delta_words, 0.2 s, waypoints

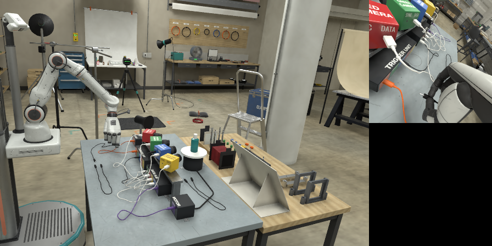R -400 753 1698, -3 100 7, 29 8 -95, 0, tips 25 54 154, 27 78 157, 9 64 89, -14 61 80, -31 59 73. Base. Camera 836, 2 31 95, 100 -8 0

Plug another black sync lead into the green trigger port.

R right 15 down 13 near 9 ccw 5t502523486i504475484m500500501r500500500l501499501 B500500500
